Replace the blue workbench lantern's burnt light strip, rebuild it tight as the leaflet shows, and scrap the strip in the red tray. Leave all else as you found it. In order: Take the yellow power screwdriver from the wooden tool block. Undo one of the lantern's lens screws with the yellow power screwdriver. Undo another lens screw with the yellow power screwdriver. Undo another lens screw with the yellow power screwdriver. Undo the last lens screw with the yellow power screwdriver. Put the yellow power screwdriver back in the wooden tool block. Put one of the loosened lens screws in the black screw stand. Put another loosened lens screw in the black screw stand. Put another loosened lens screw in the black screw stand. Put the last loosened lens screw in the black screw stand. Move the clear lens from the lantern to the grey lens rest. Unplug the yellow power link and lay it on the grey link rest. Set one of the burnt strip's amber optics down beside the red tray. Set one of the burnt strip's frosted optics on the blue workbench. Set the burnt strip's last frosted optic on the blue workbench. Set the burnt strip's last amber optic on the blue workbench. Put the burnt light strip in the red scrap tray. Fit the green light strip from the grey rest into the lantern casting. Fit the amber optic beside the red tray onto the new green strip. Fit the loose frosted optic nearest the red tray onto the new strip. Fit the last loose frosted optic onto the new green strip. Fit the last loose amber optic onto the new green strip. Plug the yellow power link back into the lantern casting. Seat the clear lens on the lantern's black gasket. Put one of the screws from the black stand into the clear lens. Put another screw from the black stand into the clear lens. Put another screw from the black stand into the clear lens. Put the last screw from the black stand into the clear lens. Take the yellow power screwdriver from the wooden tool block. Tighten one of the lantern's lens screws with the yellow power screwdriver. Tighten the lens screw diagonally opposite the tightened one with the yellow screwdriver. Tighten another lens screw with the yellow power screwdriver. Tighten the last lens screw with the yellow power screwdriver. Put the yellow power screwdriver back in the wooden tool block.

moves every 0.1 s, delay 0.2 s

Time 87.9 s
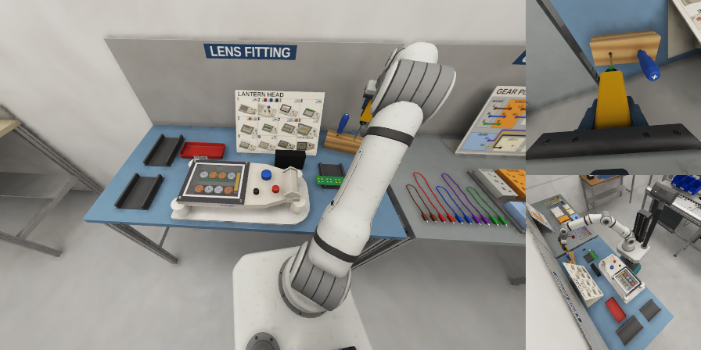C550 R617598432515591538407500536042e563534329 E492551

R467475547505489499500
R457485543505482499500
R452504532505482499500
R454523525504486499500
R464529521503490499500
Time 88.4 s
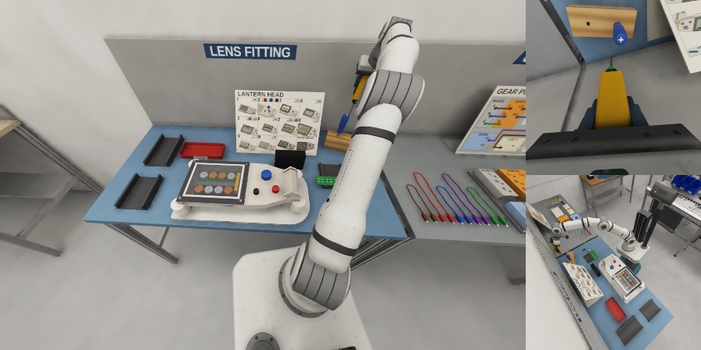C550 R602585452508588547402499518042e560543340 E492551

R475523518502494500500
R488513515502497500500
R496504513501499500500
R500499512
R501498512
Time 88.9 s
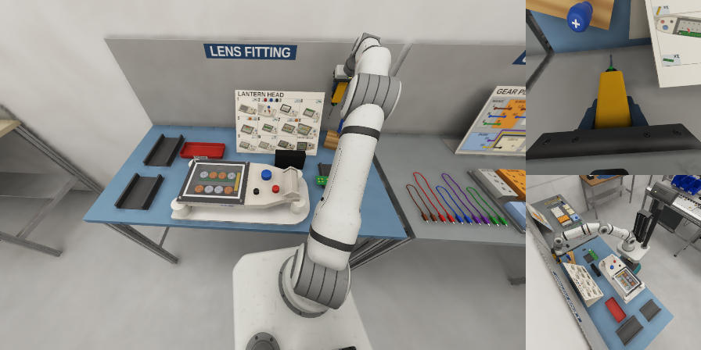C550 R588597463502586551400500505042e556547345 E492551

R501499508
hold
hold
R499494490
R499491478501501500500
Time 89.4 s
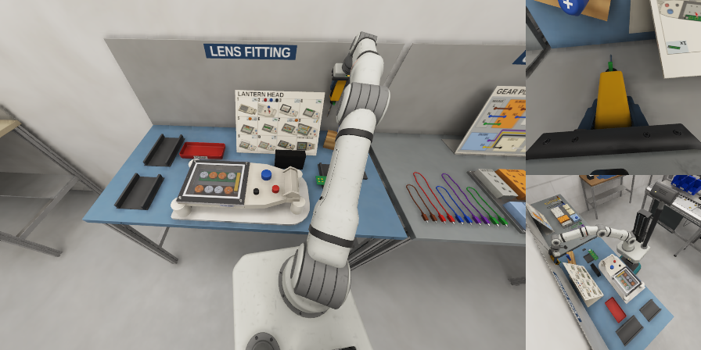C550 R588597467502586551400500505042e557552348 E492551

R497489459500505500500
R495493446498509501500
R494496440497511502500
R493498438496511502500
R488498439496511501500
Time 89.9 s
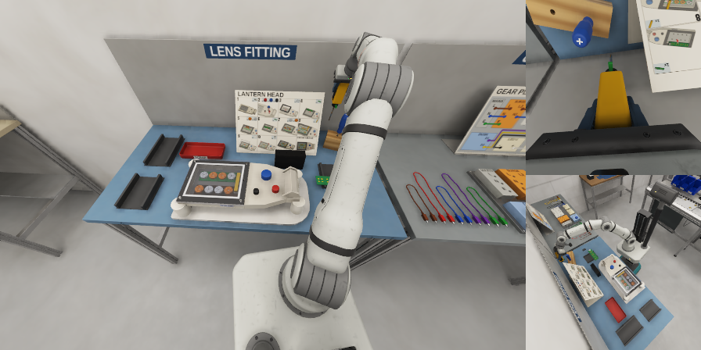C550 R587594449506586550401499514042e551531329 E492551

R480497441497510501500
R469495447497508501500
R461495453497505501500
R452495463497503501500
R446494470
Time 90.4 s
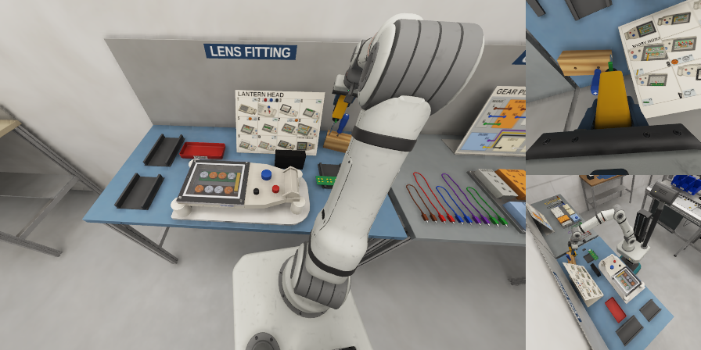C550 R576592419513589545405498530042e541516304 E492551

R443494475498499501500
R443494477
R442494478499498500500
R441493479499498500500
R441493479499498501500
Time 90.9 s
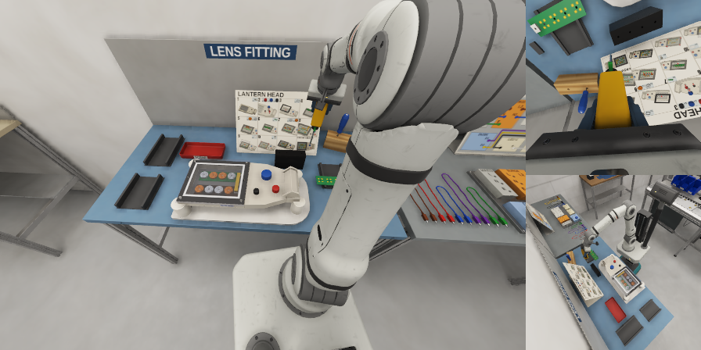C550 R548590404513590542405499531042e532511288 E492551

R441494479499497501500
R441496480499494500500
R440497481499491500500
R439498483499489500500
R438499483499487500500
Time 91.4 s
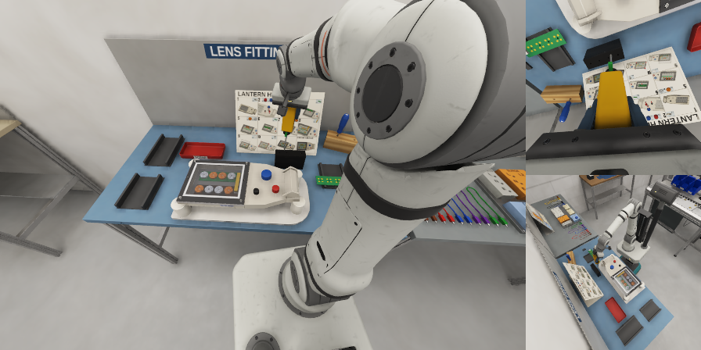C550 R517588392510590542403500524042e529510279 E492551

R439501484499486500500
R442502485499485500500
R455506489500488500500
R471510493500492501500
R486507497
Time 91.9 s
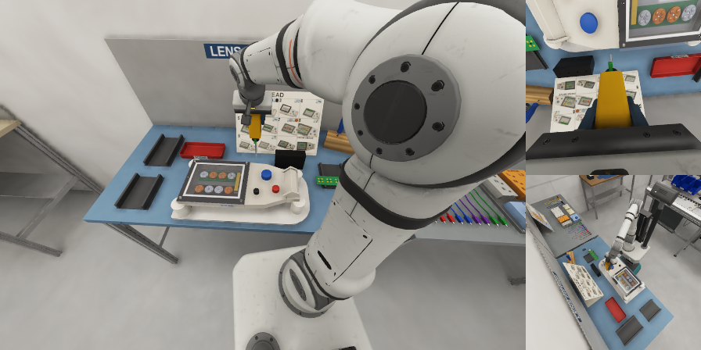C550 R487589384501590543400500501042e527510278 E492551

hold
hold
R500499500
hold
R500502500499500499500
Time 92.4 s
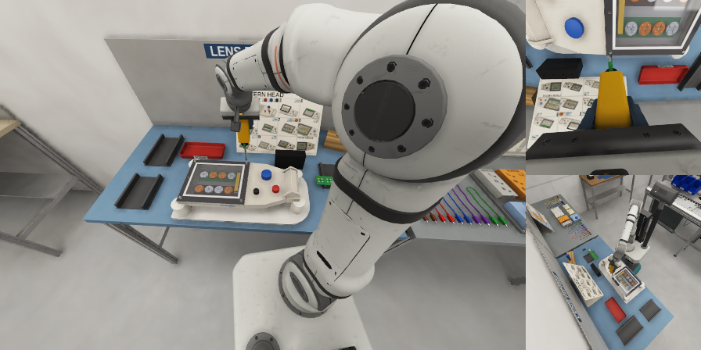C550 R481591383498590542400499496042e526510279 E492551

R500504499
R500505500499500500500
R500504499
R501505500
R500506500
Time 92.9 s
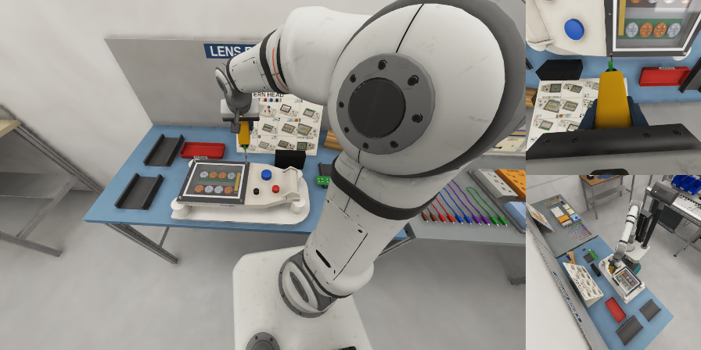C550 R481594382498591541400500496042e526510281 E492551

R500507500
R500507499
R500507499
hold
hold
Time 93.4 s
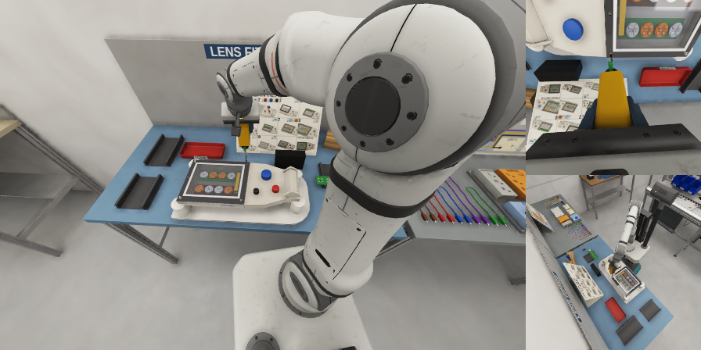C550 R481595383498591542400500496042e525510281 E492551

hold
hold
hold
hold
hold
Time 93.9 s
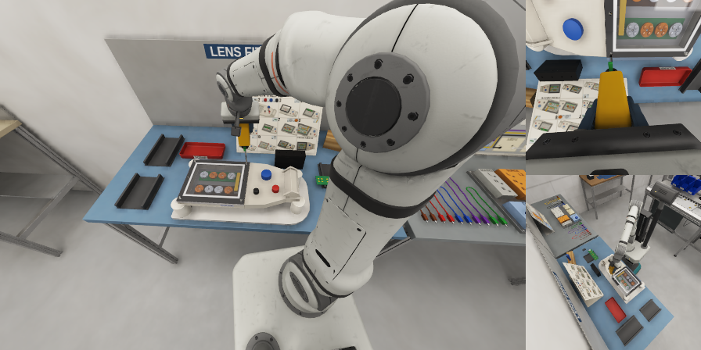C550 R481595383498591542400500496042e525510281 E492551

hold
hold
hold
hold
hold
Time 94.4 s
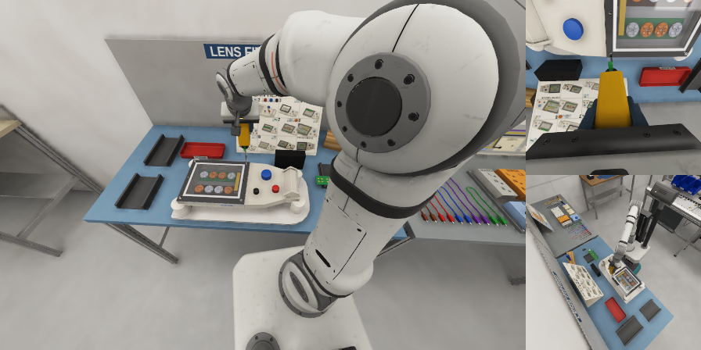C550 R481595383498590543400500496042e525510281 E492551

hold
hold
hold
hold
hold
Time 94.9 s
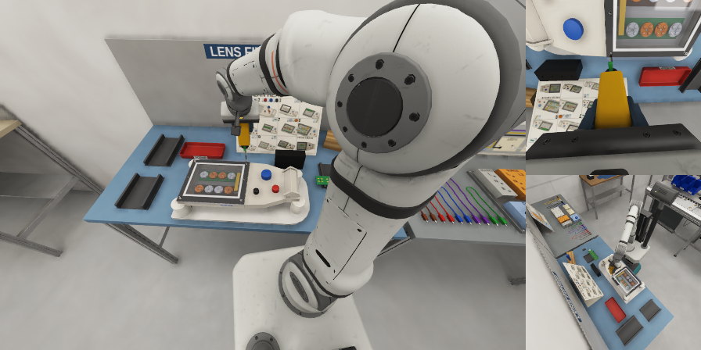C550 R481594383498590543400500496042e525510281 E492551

hold
hold
R500510500
hold
hold
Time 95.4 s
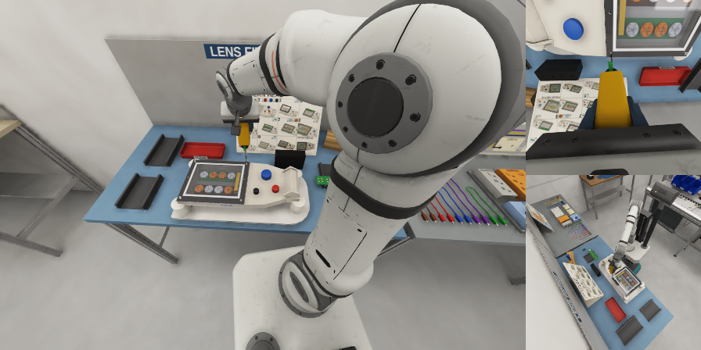C550 R481594383498590543400500496042e525510281 E492551

hold
hold
hold
hold
hold
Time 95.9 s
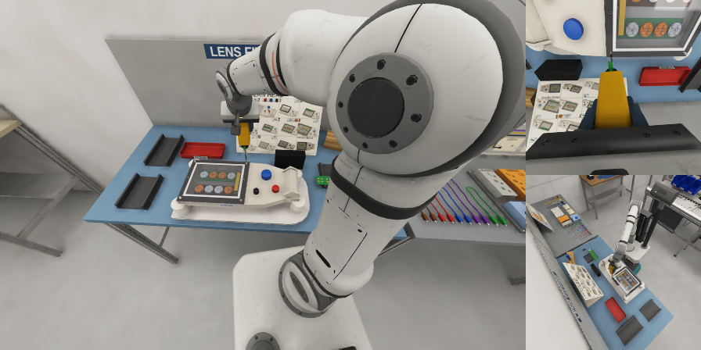C550 R481594383498590543400500496042e525510281 E492551

hold
hold
hold
hold
hold
